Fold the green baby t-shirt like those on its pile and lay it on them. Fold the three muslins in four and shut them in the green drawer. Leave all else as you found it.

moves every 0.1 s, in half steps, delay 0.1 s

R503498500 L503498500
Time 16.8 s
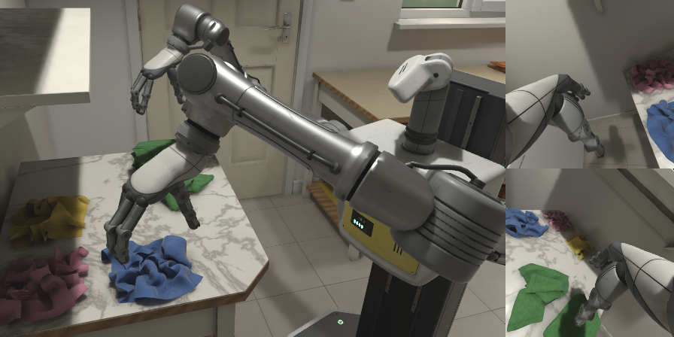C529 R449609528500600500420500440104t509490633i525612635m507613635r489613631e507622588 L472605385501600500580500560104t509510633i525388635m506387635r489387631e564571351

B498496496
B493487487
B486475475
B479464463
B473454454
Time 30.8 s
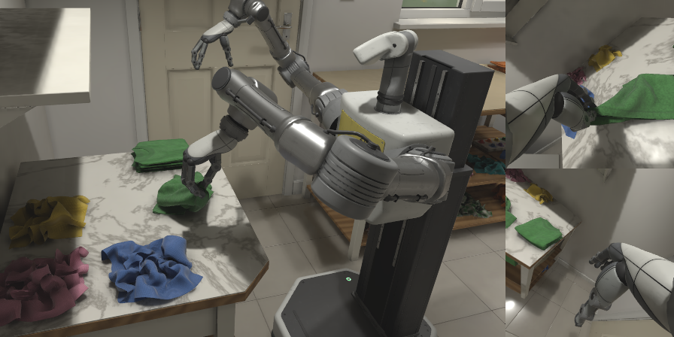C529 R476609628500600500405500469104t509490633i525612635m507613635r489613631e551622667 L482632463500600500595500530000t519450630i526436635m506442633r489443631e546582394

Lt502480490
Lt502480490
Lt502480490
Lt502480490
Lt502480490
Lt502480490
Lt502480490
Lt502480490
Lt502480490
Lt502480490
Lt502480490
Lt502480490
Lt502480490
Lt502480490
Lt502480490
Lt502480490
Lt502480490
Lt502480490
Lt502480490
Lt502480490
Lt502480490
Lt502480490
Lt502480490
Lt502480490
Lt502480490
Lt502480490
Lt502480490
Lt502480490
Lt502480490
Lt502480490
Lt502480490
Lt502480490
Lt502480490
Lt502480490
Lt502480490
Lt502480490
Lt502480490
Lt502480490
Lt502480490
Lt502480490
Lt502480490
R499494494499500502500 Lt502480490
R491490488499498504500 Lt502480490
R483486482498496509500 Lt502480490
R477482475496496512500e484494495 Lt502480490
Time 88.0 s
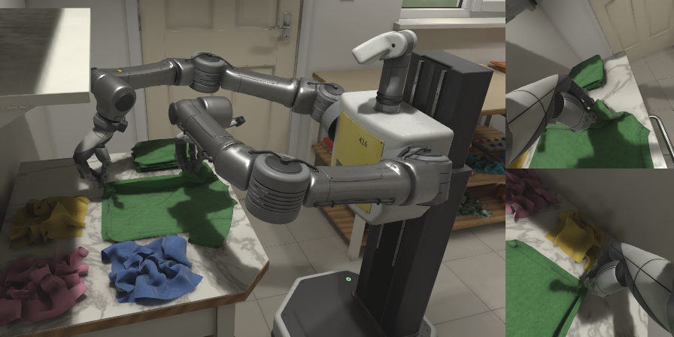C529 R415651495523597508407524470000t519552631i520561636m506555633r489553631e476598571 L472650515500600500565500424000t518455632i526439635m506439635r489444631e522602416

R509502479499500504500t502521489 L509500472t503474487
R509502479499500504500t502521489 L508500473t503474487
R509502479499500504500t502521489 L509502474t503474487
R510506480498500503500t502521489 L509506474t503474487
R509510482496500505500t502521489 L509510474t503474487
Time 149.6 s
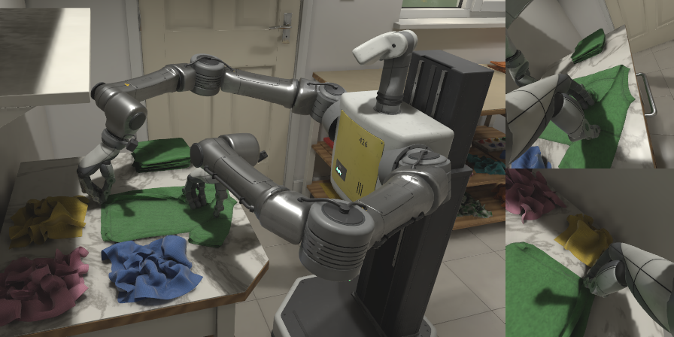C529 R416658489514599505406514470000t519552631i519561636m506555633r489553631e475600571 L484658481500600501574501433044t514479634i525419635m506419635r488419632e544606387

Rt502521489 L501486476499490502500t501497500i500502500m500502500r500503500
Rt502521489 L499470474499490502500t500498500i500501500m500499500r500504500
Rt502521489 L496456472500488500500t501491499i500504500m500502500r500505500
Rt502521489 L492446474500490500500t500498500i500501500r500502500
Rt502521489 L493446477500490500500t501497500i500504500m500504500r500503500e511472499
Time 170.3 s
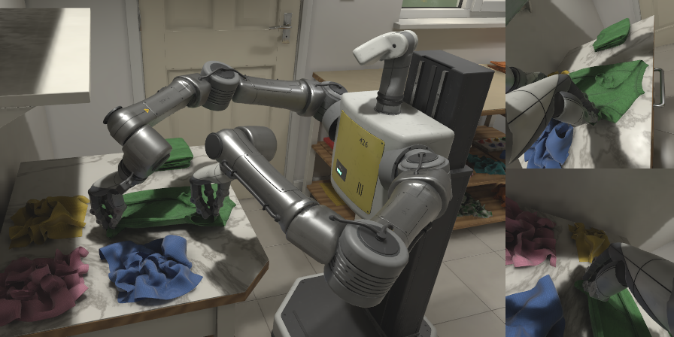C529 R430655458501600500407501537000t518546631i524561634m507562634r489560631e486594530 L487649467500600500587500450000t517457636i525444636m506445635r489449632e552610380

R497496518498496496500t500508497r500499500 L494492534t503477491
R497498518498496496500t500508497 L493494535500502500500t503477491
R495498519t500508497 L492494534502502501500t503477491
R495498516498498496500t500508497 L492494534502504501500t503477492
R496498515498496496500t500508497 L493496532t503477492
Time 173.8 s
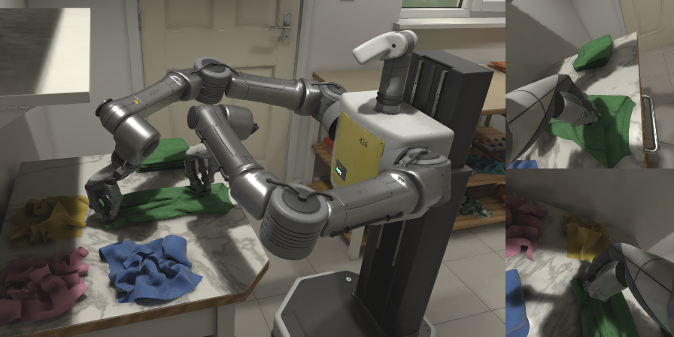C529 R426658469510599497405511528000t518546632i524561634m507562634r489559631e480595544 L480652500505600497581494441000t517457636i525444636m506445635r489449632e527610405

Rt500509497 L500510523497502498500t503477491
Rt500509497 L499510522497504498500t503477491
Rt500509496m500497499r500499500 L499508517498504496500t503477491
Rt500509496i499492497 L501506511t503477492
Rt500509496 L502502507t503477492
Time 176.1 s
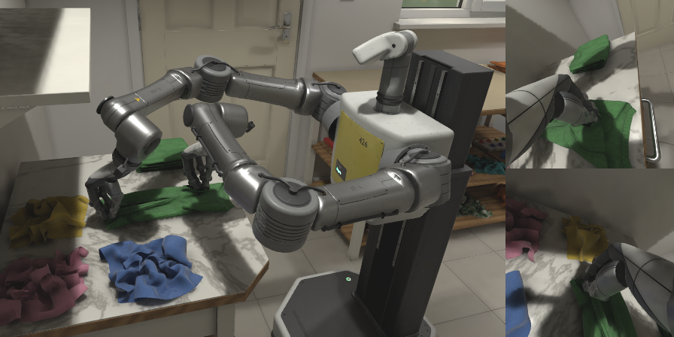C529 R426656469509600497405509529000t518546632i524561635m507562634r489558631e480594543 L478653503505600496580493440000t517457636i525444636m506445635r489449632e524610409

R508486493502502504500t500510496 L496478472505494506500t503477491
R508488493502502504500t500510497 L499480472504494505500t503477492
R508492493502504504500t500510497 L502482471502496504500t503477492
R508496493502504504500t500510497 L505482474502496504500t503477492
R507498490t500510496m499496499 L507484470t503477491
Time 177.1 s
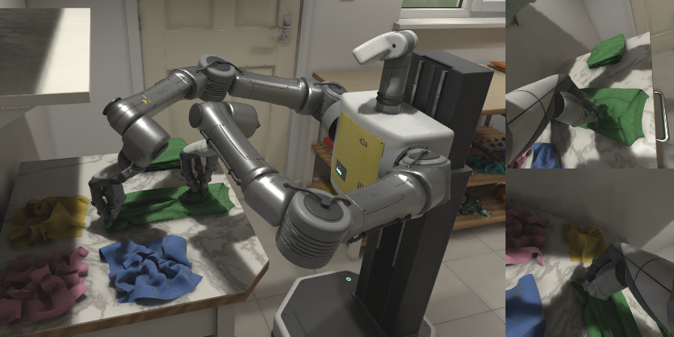C529 R429654464502600499406503535000t518547632i525561635m506562635r489557631e483592537 L479644486500600499584499446000t517457636i525444636m506445635r489449632e536607395

R507496488t500510496 L513490467500496500500t503477492
R509498489500502503500t500510496 L512494469t503477491
R506498492500504503500t500510496 L509496469498498499500t503477491
R506500492t500510496 L510498467498498499500t503477491
R504500491500502500500t500510496 L511500466500496500500t503477491
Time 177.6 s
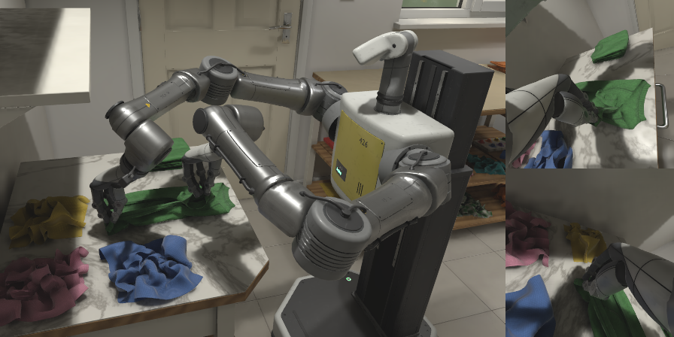C529 R430653461500600500407500537000t518546632i525561635m506562635r489557631e485592532 L482643477500600499586499448000t517457636i525444636m506445635r489449632e542607389

R504502491t500510496 L511504463t503477492
R504502491500502500500t500510496 L512506461500498500500t503477492
R507504490t500510496 L513508460500498500500t503477492
R507502490499502502500t500510496 L512510461500496500500t503477491
R506502492t500510496 L511512463t503478491
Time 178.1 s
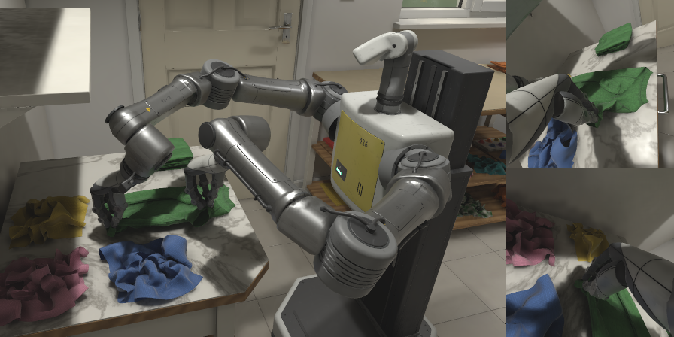C529 R431655458500600500408500539000t518546632i525561635m506562635r489557631e486593529 L484645468500600500587500450000t517457636i525444636m506445635r489449632e549609383

R502504494500502500500t500510496 L510514470498498499500t503478491
R504504495500502500500t500510496 L509514474498498499500t503477492
R505504496500502500500t500510496 L506516482500498500500t503477492
R503502500t500510496 L503516492500498500500t503477492
R500502503t500510496 L500518507t503477492
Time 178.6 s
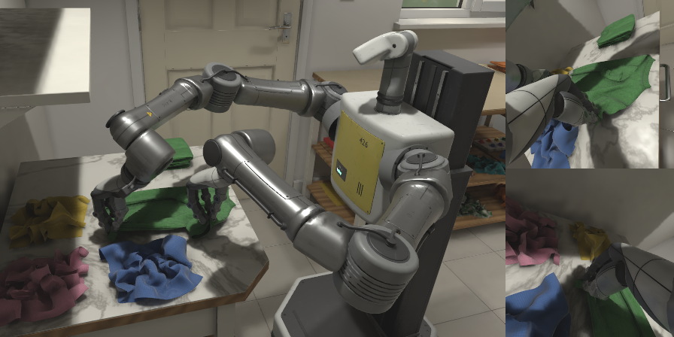C529 R432656456500600500408500540000t518546632i525561635m506562635r489557631e487594527 L486649460500600500588500452000t517457636i525444636m506445635r489449632e556611378

R500502507t500510496 L495520519t503477492
R500500510497500500500t500510496 L493518530t503477491
R499498512494500498500t500510496 L492512534t503477491
R497496513490500497500t500510496 L492504534499502502500t503477491
R497496513486500495500t500510496 L492500534t503477491
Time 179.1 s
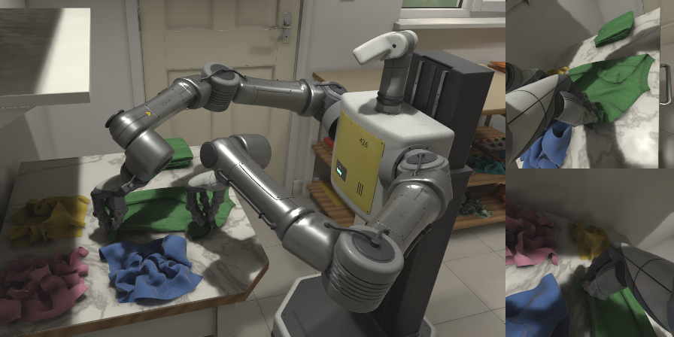C529 R431656457501600498408502540000t518546632i525561635m506562635r489557631e486594529 L485653466501600500588499452000t517457636i525444636m506445635r489449632e552613380

R498494516484500495500t500510496 L490498536500504500500t503477492
R497494518482500494500t500510496 L492496537500504500500t503477492
R495492519482500494500t500510496 L492496537500504500500t503477492
R495492519484500495500t500510496 L492496537502504501500t503477491
R495492519484500495500t500510496 L490496536t503477491
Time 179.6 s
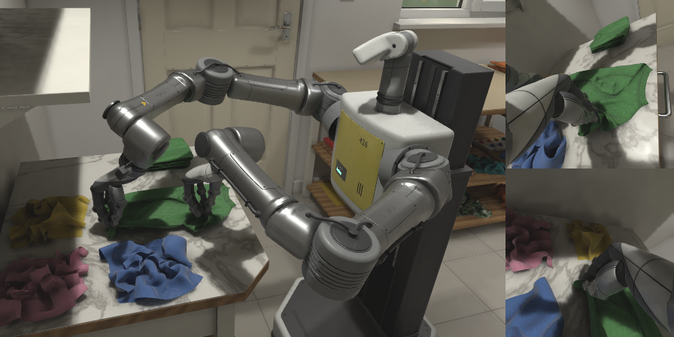C529 R430655460505598483409512539000t518546632i525561635m506561635r489557631e482594539 L482653474501600499586499449000t517457636i525444636m506445635r489449632e545613386

R495494519485500493500t500510496 L492496537500504500500t503477491
R495494519483500492500t500510496 L491498538499504502500t503477491
R495494519482500494500t500510496 L491498538499504502500t503477492
R495494519481500495500t500511496 L492498537500504500500t503477492
R497496518479500494500t500511496 L493498535500504500500t503477492
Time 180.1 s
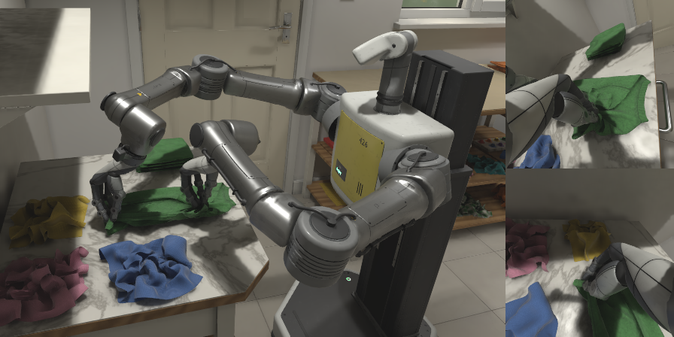C529 R428654464510595469410522537000t518546632i525561635m506561635r489557631e478595551 L479653484500600499585500447000t517457636i525444636m506445635r489449632e538613392

R497496518479500491500t500511496 L493502535500504500500t503477491
R495498519479500491500t500511496 L493502535500504500500t503477491
R495498516479500494500t500511496 L495502536500504500500t503477491
R495500516479500494500t500511496 L496500535500504500500t503477491
R498498516479500494500t500511496m500496499 L494502534500504500500t503477492
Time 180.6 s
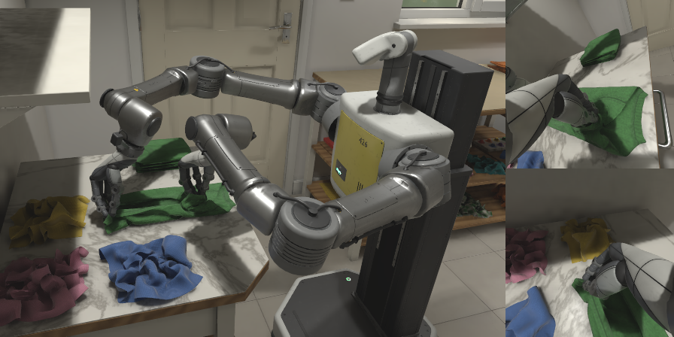C529 R427653467516585451411535531000t518547633i525561635m506562635r489557631e475600565 L477653494501600499582499443000t517457636i525444636m506445635r489449632e531613400

R497500518480500493500t500511496 L493502535498504499500t503477492
R496502515480500493500t501511496 L493506535498506496500t503477492
R497506513480500493500t501511496i499491497m500495498r500499500 L494506534496506495500t503477491
R496504512482500494500t501511496 L495508529496506495500t503477491
R498502509484500495500t501511496 L498506526497504498500t503477491
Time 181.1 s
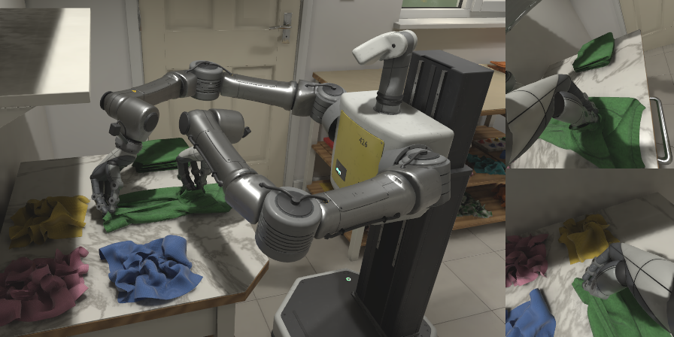C529 R426654470521576438414544525000t518546633i525561635m506561635r489557631e474605574 L475655501504600497580495440000t517457636i525444636m506445635r489449632e526613407

R500502507490500497500t501512495i498491497m500495498 L499504517497502498500t503477491
R502500504493500500500t501512495 L500502510t503477492
Rt501512495 Lt503477492
Rt501512495 Lt503477492
R501498498t501512495 Lt503477491
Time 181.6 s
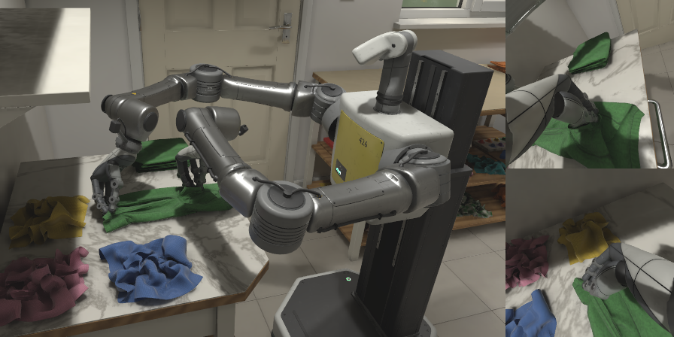C529 R426654471522571433415547522000t518546633i525561635m507561635r489556631e474609579 L474656505505600495579493439000t517457636i525444636m506445635r489449632e523613411

Rt501512495 Lt503477491
Rt501512495 Lt503477491
Rt501512495 L503498500t503477491
Rt501512495 Lt503477492
Rt501512495 Lt503477492
Rt501512495 Lt503477492
Rt501512495 Lt503477491
R504498498t501512495 L504498498t503477491
Rt501512495 Lt503477491
R502498497t501512495 Lt503477492
Rt501512495 Lt503477492
R503498500t501513495 Lt503477492
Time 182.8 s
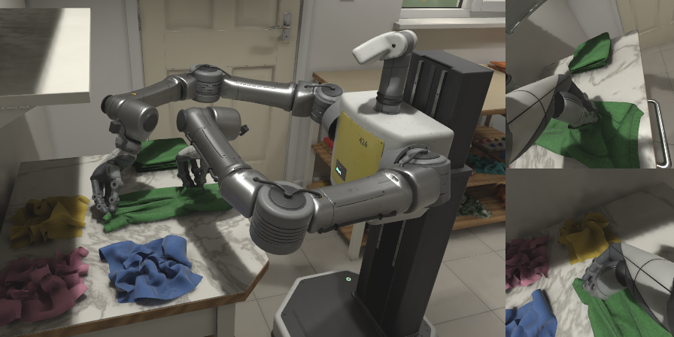C529 R426654471522571433415547522000t518546633i524560635m507561635r489556631e474609579 L475656504505600495579493439000t517457636i525444636m506445635r489449632e523613411

Rt501513495 Lt503477491
Rt501513495 L501498498t503477491
R503496500502500501500t501512495 L502496497t503477491
R502496497504500501500t501512495 L503492492502500501500t503477491
R505494494507500500500t501513495 L505486486503498502500t503477492
R506494492510500503500t501513495 L507482480503496502500t503477492
R507494490514500505500t501512495 L507478475503496502500t503477492
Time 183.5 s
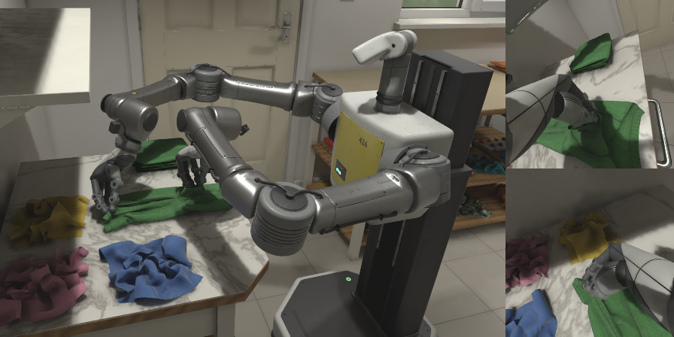C529 R426654471522572434414546523000t518546633i524560635m507561635r489556631e474607577 L475655503505600496579494439000t517457636i525444636m506445635r489449632e524613409

R507492490514500505500t501512495 L508478473502496504500t503477491
R506494489515500504500t501512495 L509480469504494505500t503477491
R507494488516500505500t501512495 L510480470505494504500t503477491
R508494486515502507500t501512495 L509482469503496502500t503477491
R510496487514502505500t501512495 L509484469502496501500t503477492
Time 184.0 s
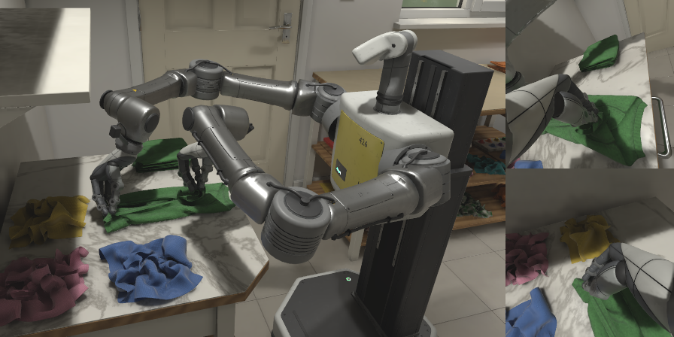C529 R427653469519581444413540528000t518546633i524560635m507561635r489556631e475603570 L476650496501600499582498443000t517457636i525444636m506445635r489449632e529611402

R509498489515500504500t501512495 L509486469t503477492
R507496488516500505500t501512495 L509486469500498500500t503477492
R507496485516500505500t501512495 L510486467500498500500t503477491
R508498486515500507500t501512495 L511486466500496500500t503477491
R509496484514500505500t501512495 L510488467t503477491
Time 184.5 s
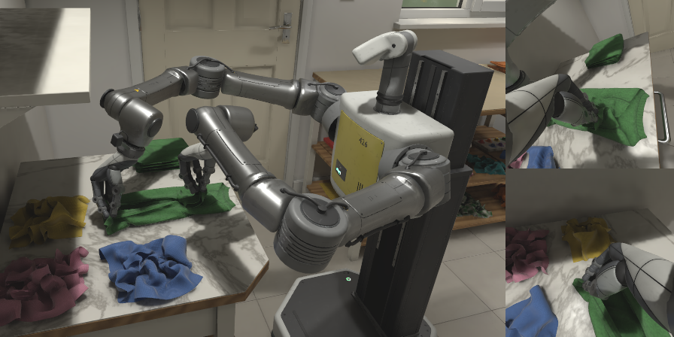C529 R428653465514589457411531534000t518546633i524560635m507560635r489556631e476598559 L478646487501600500584500445000t517457636i525444636m506445635r489449632e536610394

R508498486514500505500t501512495 L510490467500496500500t503477492
R507498485516500505500t501512495 L512492469t503477492
R508498486516500505500t501512495 L513494467500498500500t503477492
R508496486514500505500t501512495 L511496466499498502500t503477491
R507498488512500504500t501512495 L510498467497496500500t503477491
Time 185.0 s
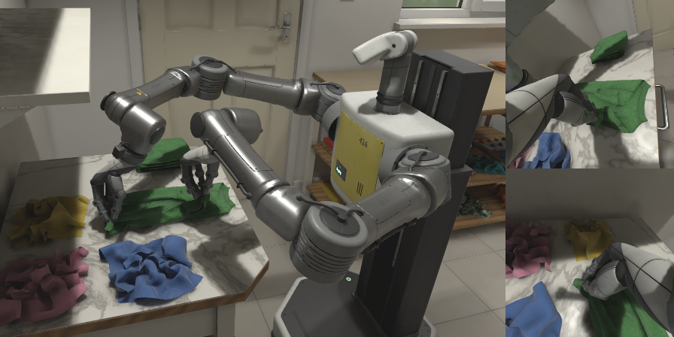C529 R429653462511594468410523537000t518546633i524560635m507560635r489556631e478595551 L481644479501600501585500447000t517457636i525444636m506445635r489449632e541609389

R507500488512500504500t501512495 L511502466498496499500t503477491
R507502488512500504500t501512495 L512506464t503477491
R507502485509500504500t501512495 L513508460500498500500t503477492
R507504485509500504500t501512495 L513510460500498500500t503477492
R507504488509500504500t501512495 L514512463500496500500t503477492e535506474
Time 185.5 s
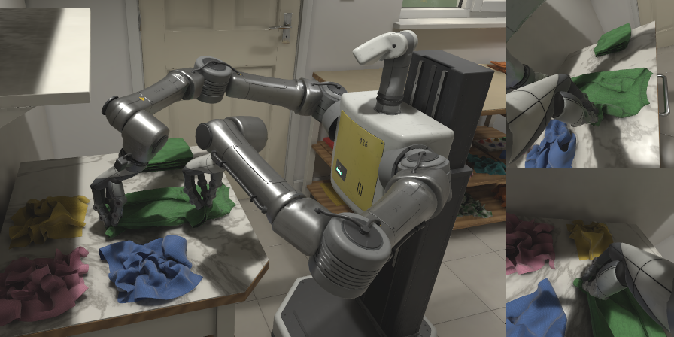C529 R431654459507597478409516539000t518546633i524560635m507560635r489556631e481594542 L483645469500600500586500449000t517457636i525444636m506445635r489449632e548610383

R506504489510500503500t501512495 L511514466t503477491
R504502491510500503500t501512495 L510514470t503477491
R506502492509500504500t501512495 L508514476500498500500t503477491
R504502495508500503500t501512495 L508514483500496500500t503477491
R504500498506500502500t501512495 L505516494t503477492
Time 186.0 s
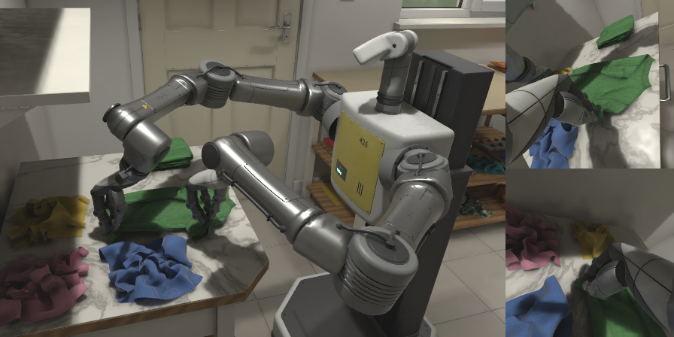C529 R431656455504599486409510540000t518546633i524560635m507560635r489556631e484594534 L486649460500600500587500451000t517457636i525444636m506445635r489449632e557612377

R502500504500500500500t501512495 L499518512t503477492
R498498509493500500500t501512495 L493518525t503477492
R497498513488500496500t501512495 L492512534t503477491
R497498513486500495500t501512495 L490504536t503477491
R499496512486500495500t501512495 L490500536500502500500t503477491
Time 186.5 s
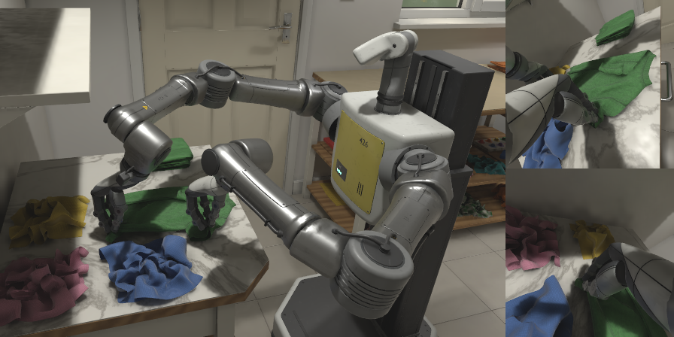C529 R431656456505598484409512540000t518546633i524560635m507560635r489556631e482595537 L485654463501600500588500452000t517457636i525444636m506445635r489449632e553614380

R499494514485500496500t501512495 L492498534500504500500t503477491
R498494516485500496500t501512495 L493496535500506500500t503477492
R498494516486500495500t501512495 L492496537t503477492
R496494515486500495500t501512495 L491496538499504502500t503477492
R495494516486500495500t501512495 L492496537499504502500t503477491
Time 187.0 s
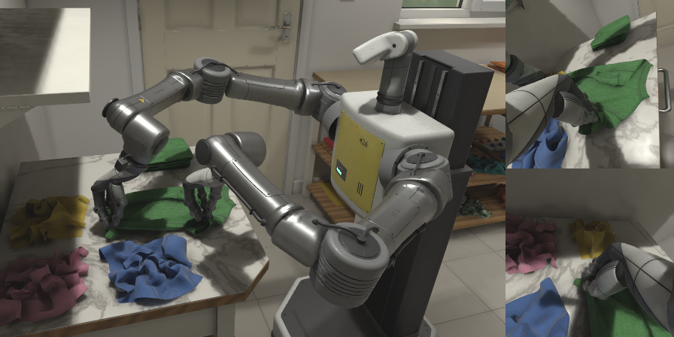C529 R431655459509595472410520538000t518546633i524560635m507560635r489556631e479595546 L482654472501600500586500449000t517457636i525444636m506445635r489449632e545614385

R497494518486500495500t501512495 L492496537500504500500t503477491
R497494518485500496500t501512495 L492496537502504501500t503477491
R495496516484500495500t501512495 L492498537502504501500t503477491
R495496516482500494500t501512495 L492500537500504500500t503477492
R495498519480500493500t501512495 L493500535500504500500t503477492
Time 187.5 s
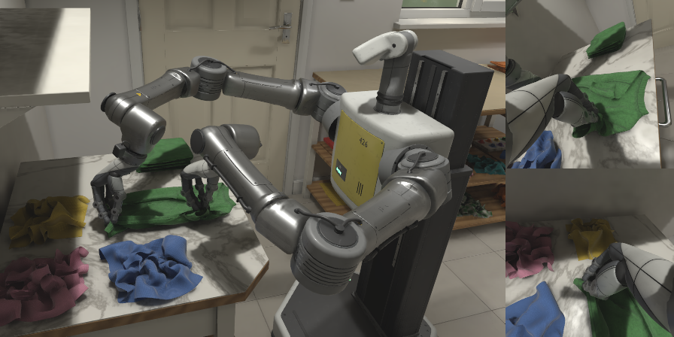C529 R429654462513590459411529535000t518546633i524560635m507560635r489556631e477598557 L480653481500600500584500446000t517457636i525444636m506445635r489449632e538614391

R497498518479500494500t501512495 L493500535500506500500t503477492
R495498519478500493500t501512495 L493500535t503477491
R497498518478500493500t501512495 L493500535500504500500t503477491
R497502518478500493500t501512495 L495502536498506499500t503477491
R495504516478500493500t501512495 L494504534497506498500t503477491
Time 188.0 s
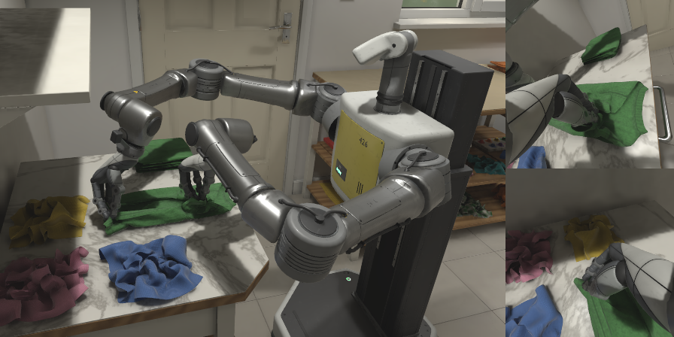C529 R428653466518580443413540529000t518546633i524560635m507560635r489556631e474603569 L478654490501600500582499443000t517457636i525444636m506445635r489449632e532614398

R495504516480500493500t501512495 L496506532495506494500t503477492
R496504515484500495500t501512495 L498506526495504494500t503477492
R498502509488500496500t501512495 L498504519496502495500t503477492
R502502504491500498500t501512495 L500504510t503477491
Rt501512495 Lt503477491
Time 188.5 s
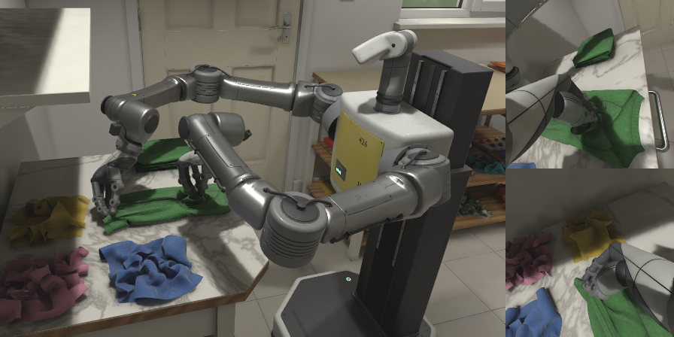C529 R427654468522571433415548522000t518546633i524560635m507560635r489556631e474608576 L476655497506600496579493440000t517457636i525444636m506445635r489449632e528614404

R502498501t501512495 L502500501t503477491
Rt501512495 Lt503477491
Rt501512495 Lt503477492
Rt501512495 L503498500t503477492
Rt501512495 Lt503477492
Rt501512495 Lt503477491
Rt501512495 Lt503477491
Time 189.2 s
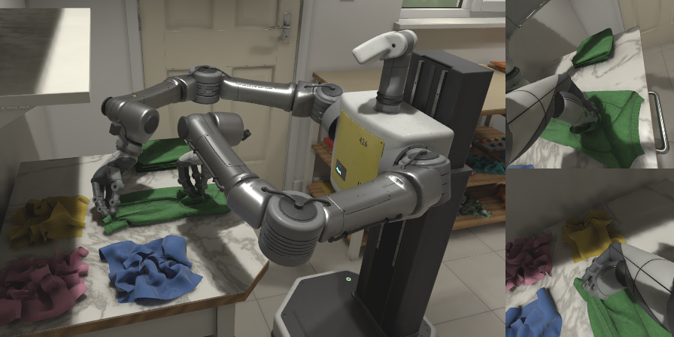C529 R427655469522569431415548522000t518546633i524560635m507560635r489556631e474609577 L476656497506600496579493440000t517457636i525444636m506445635r489449632e527614405

Rt501512495 Lt503477491
Rt501512495 Lt503477491
Rt501512496 Lt503478492
R500500500t500507498i499494498m500497499r500501500 L502498501t502485494i498508496m500502498r500497500
Rt499499500i500498499m499500500r500504500 Lt500496497i500498500m500497499r500492500
Rt499494501i500501500m500501500r500506500 Lt500503498i500495499m500494500r500494498
Rt499493501 Lt500502499i500495499m500493501r500492500
Rt499494501m500501500 Lt500503500i500492499
Rt500498501 Li500495499m500499500
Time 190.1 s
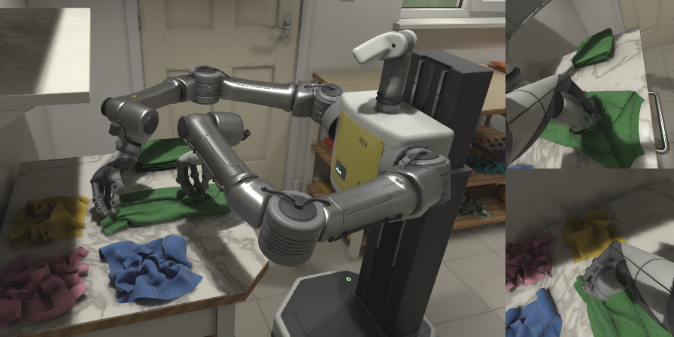C529 R426655469522569431415548522003t517541634i524561635m506561635r489561631e474609577 L476656497506600496579493440002t517459634i525442635m506440635r489442630e527614405

Li500498500
Rt500498500i500503500m500503500r500503500 Lt500502500i500499500m500499500r500497500
R500498503 L500500503t500503500m500497500r500497500
R499498504r500502500 L499500504
R500498507t499496500i500504500m500504500r500504500 L498498506t499504500i500496500m500496500r500496500
